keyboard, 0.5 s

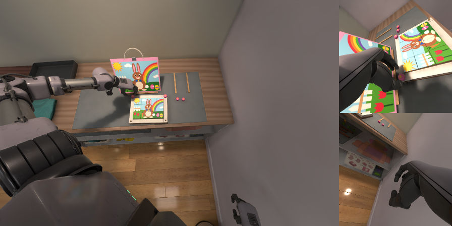R 313 733 -199, 0 100 1, 17 -1 99, 13, tips 16 27 109, 23 66 109, 5 44 74, -11 40 66, -27 38 59. L -265 737 426, -9 100 -3, -94 -10 -33, 38, tips 15 -23 124, 23 -72 126, 5 -80 128, -11 -40 66, -27 -38 59. Base. Head 41 69. Camera 827, 0 93 36, 100 0 0

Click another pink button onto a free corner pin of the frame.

L> d119 r13 w6 i1 q22 l1 x5 middle 0 3 -1
